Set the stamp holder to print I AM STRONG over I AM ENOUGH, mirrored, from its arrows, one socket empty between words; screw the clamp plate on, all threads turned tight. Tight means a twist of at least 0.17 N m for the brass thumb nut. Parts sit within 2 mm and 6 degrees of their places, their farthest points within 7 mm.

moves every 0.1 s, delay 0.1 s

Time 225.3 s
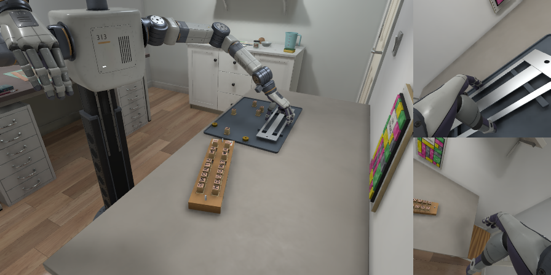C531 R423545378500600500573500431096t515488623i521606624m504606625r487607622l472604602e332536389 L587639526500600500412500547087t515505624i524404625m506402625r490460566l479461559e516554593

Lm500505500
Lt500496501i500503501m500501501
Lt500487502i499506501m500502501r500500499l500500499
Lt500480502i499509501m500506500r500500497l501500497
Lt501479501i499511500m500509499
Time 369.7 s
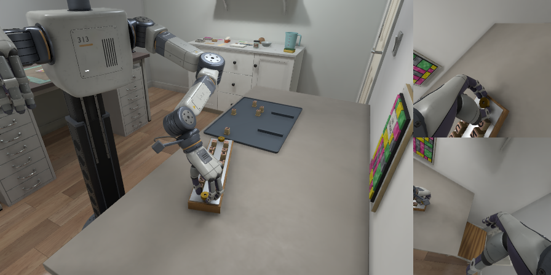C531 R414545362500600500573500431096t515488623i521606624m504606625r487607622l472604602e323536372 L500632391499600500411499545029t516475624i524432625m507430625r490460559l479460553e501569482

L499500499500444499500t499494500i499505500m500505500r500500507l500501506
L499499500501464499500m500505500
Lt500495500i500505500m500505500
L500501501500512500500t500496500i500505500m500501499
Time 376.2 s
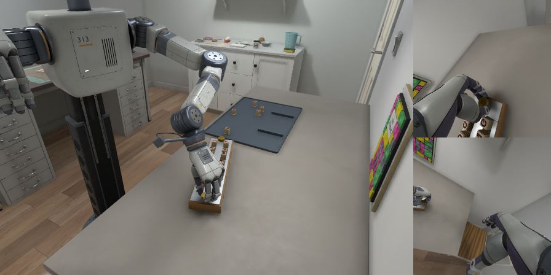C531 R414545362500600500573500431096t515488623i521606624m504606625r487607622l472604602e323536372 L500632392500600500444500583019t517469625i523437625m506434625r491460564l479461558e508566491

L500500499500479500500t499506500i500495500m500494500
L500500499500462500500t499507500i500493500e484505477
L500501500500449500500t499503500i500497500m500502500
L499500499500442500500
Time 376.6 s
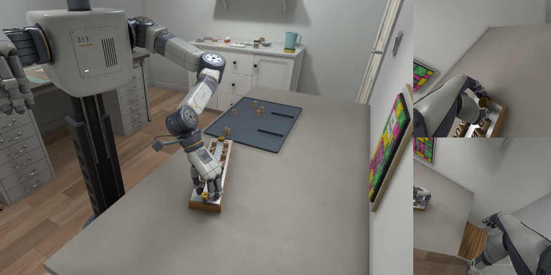C531 R414545362500600500573500431096t515488623i521606624m504606625r487607622l472604602e323537372 L500632392500600500416500554031t516476625i523431625m506428625r491460566l479461559e501569482

L499500499500444500500t500493500i500505500m500505500e460506458
L498499499501462499500t500494500m501505500
L499499500501487499500t500494500i500505500m500501500
L500500501500512500500t500495500i500505500
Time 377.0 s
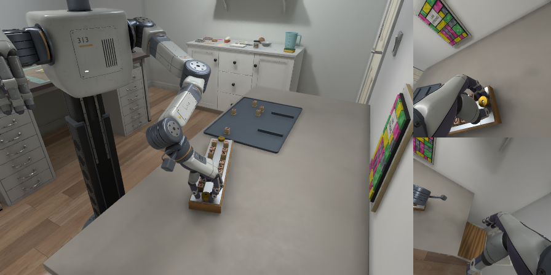C531 R413545361500600500573500431096t515488623i521606624m504606625r487607622l472604602e323537372 L500632391500600500400500493022t515470625i523435625m506432626r491460566l479461559e490570471

L501500501500531500500t499500500i500505500
L501500501500546500500t499499499i500501499m500502499e533494534
L501501501500554500500t499492498i500502499m500504499r499500499
L501500502500554501500t500486496i499503499m500506498r499500497l500500498e531489537
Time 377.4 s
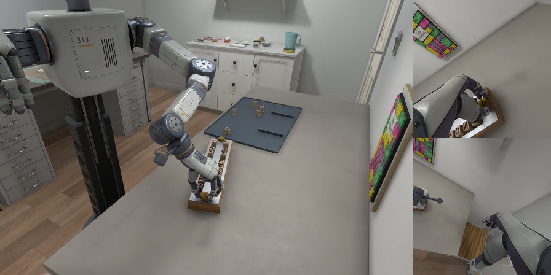C531 R414545362500600500573500431096t515488623i521606624m504606625r487607622l472604602e323536372 L500632391500600500409500541020t516471625i524438625m506433625r491460566l479461559e501569483

L502500502500548500500t500488497r500500498
L502500501499529500500t500498499i500501499m500501499r501500500l501500500
Lt500504500i500499500m500498500r501500502l500500502
L500500499500493500500t499506500i500497500m500496500r500500502
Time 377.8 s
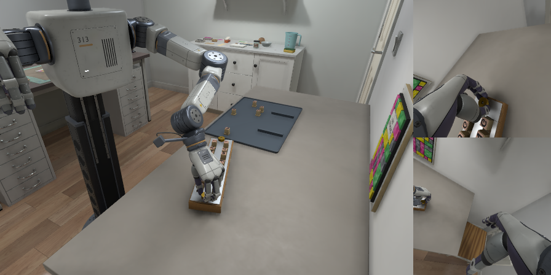C531 R414545362500600500573500431096t515488623i521606624m504606625r487607622l472604602e323536372 L500632392500600500444500583019t517469624i524437625m506434625r491460564l479461558e508566491

L500500499500479500500t499507500i500495500m500494500
L499500499500462500500i500495500m500498500e483506476
L500500499500448500500t499501500i500498500m500502500
L499500499500442500500e464508458
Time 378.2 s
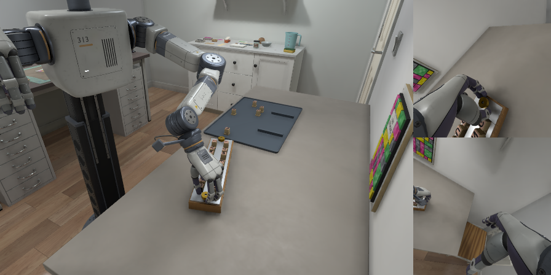C531 R414545362500600500573500431096t515488623i521606624m504606625r487607622l472604602e323536372 L500632392500600500416500554031t516476624i524432625m506429625r490460566l478461560e501569482

L499500499500444500500t499494500i500504500m500504500
L499499499501463499500i500504500m500504500
L499500501501487499500t500495500i500505500m500499500
L500500501500512500500t500496500i500505500m500499500
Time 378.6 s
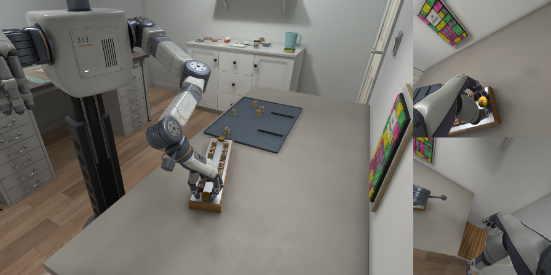C531 R413545361500600500573500431096t515488623i521606624m504606625r487607622l472604602e323536372 L500632391500600500400500493022t515471624i524435625m506432625r490460566l478461560e490571471

L501500501500531500500t500496500i500505500e525496523
L501500501500546500500t500498500i500501500m500501500
L501501501500554500500t500492498i499502499m500504499r500500499l500500499e536490540
L501500502500554500500t500487496i499504498m500507498r500500497l501500497
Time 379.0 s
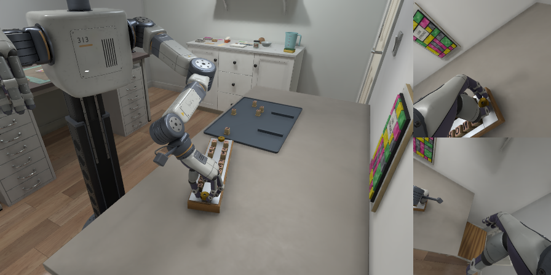C531 R414545362500600500573500431096t515488623i521606624m504606625r487607622l472604602e323536372 L500632391500600500409500542020t516470625i524438626m506432625r490460566l478461560e502568483

L502500502500547500500t500485495i499506498m500506498
L501500501500529500500i499508498m500507498r500500497l501499497
Lt499487496r500500497
Ll500500498
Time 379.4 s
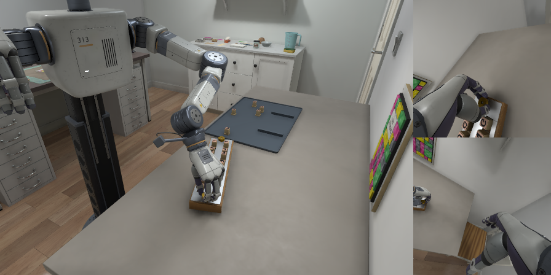C531 R414545362500600500573500431096t515488623i521606624m504606625r487607622l472604602e323536372 L500632392501600500444500583016t517467624i524439625m506433625r491460562l479460556e508566491

Lr500500497l500500498
Lt499491497i499505498m500506498
L502500500t500497499i500501499m500502499r500500501l500499500
L504500500500497501500t500501500i500498500m500499500l500500501
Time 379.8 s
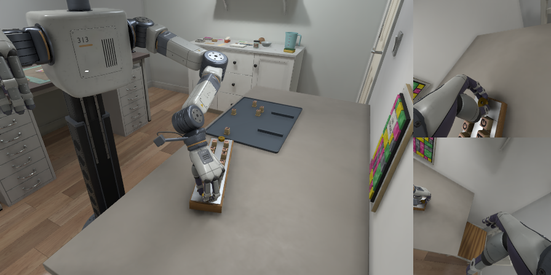C531 R414545362500600500573500431096t515488623i521606624m504606625r487607622l472604602e323536372 L500632392500600500444500583016t516468624i524440625m506433625r491460559l479460554e508566491

L504500501500490500500t500502500i500496500m500496500
L502500501500480500500t500504500i500495500m500495500e493502488
L500500500500464500500t500507500i500492500m500494500r500500502l500500502
L499500499500450500500t499506500m500499500r499500503l500501504e474507466
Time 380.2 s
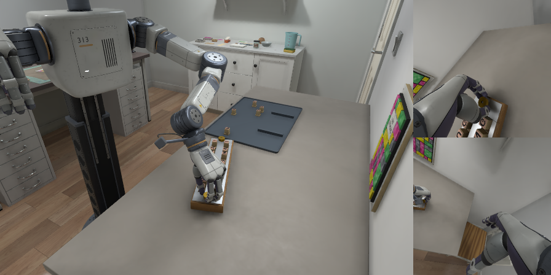C531 R414545362500600500573500431096t515488623i521606624m504606625r487607622l472604602e323536372 L501632392500600500427500569025t516471624i524434625m506429625r491460561l479460555e504568487

L498500498500442500500i500497500m500502500r499499503
L499500498500444499500t499495500i500504500m500505500r500500503l500501503
L498500500501465499500t500495500m500505500
L498500501501487500500t500495500i500504500m500505500
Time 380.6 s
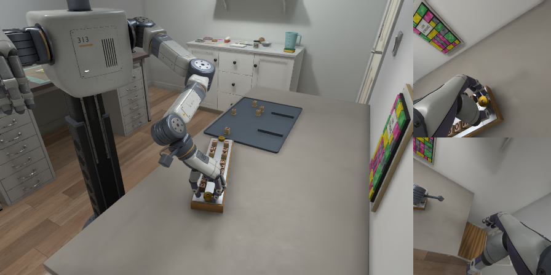C531 R413545362500600500573500431096t515488623i521606624m504606625r487607622l472604602e323536372 L501632391500600499400500498027t515473624i524432625m506430625r490460565l478461559e490571472

Lt500496500i500505500m500500499
L500500501m500499499
Lt500497500i499500500
Lt500496499i499503499m500502500
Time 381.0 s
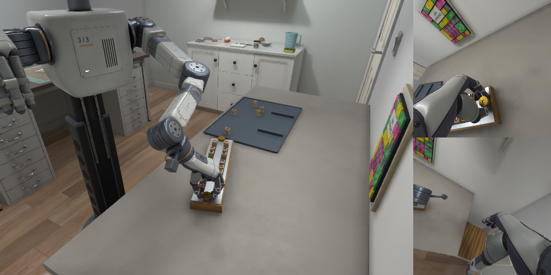C531 R414545362500600500573500431096t515488623i521606624m504606625r487607622l472604602e323536372 L501632392500600500400500493021t515469624i525435626m506430625r490460566l478461560e490571471

Lt501485495i498509497m500508498r500499498l501499498
Lt503475490i498515495m500513496r500500497
Li498515495l501499497
Lt502482494i498511497m499509497r500500497
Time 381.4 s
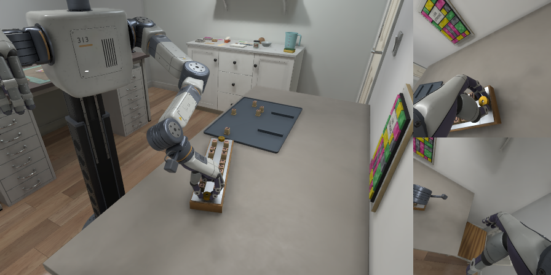C531 R414545362500600500573500431096t515488623i521606624m504606625r487607622l472604602e323536372 L501632391500600500400500493017t515466624i524436625m507432625r490460563l479460558e490571471

Lr500500497l500500498
Lt502481493i498511497m499509497l500500498
Lt502478491i498513496m500511496r500500497l500500498
Lt502480492i498512496m500510496l500499498
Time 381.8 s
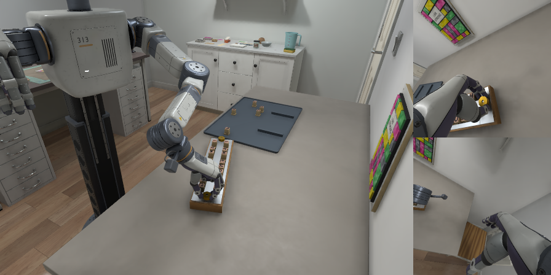C531 R414545362500600500573500431096t515488623i521606624m504606625r487607622l472604602e323536372 L501632391500600500400500493017t515466624i524436625m506433625r491460560l479460555e490571471

L500500501500501500500t502482493i498511496m500508497r499499497l500499498
L500500500500508500500t502480492i498512496m500510496l500499498
L500500500500516500500t502477491i498514496m500511496l500499498e513497511
L500500501500519500500t502478491i498513496m500510496r500499499l500499498
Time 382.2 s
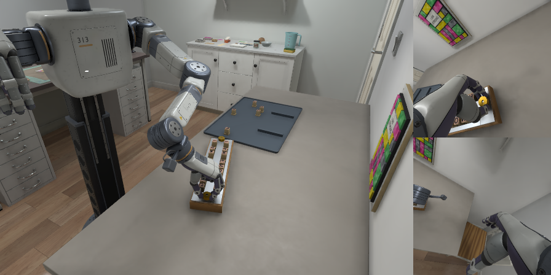C531 R414545362500600500573500431096t515488623i521606624m504606625r487607622l472604602e323536372 L501632391500600500400500505017t515466624i524437625m506433624r490459557l478459552e493571474

L500500501500520500500t501482494i498510497m500508498
L500500500500520500500t501481493i498511496m500509497r500499499
L500500500500520500500r500499499
L500500500500520500500t501482493i499510497m500508497r500498499e514494514
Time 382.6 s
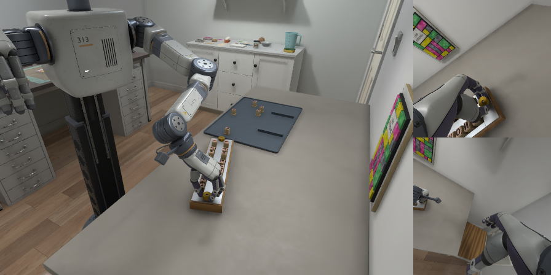C531 R414545362500600500573500431096t515488623i521606624m504606625r487607622l472604602e323536372 L501632392500600500406500534017t515467624i524437625m506433625r490458556l478458551e499570480

L501500500500520500500
L501500500500520501500
L501500500499519501500t502480493i498510497
L501500499499519500500t503477491i498511496m499510496
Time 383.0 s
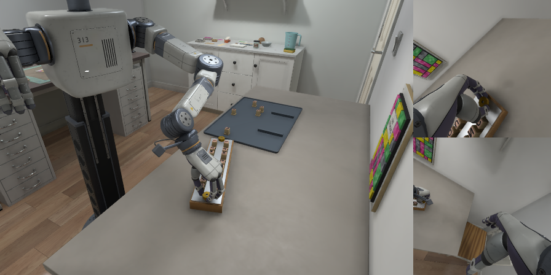C531 R414545362500600500573500431096t515488623i521606624m504606625r487607622l472604602e323537372 L501632392500600500420500560017t515467624i524437625m506433625r490457556l478458551e504568486

L500500499500520500500t503474489i498513495m499511495
L500500499500520500500t503473488m500512495e509493512
L500499499500519500500t503476490i498511496m500510496
L501499500500512500500t502480492i498509497m500508497
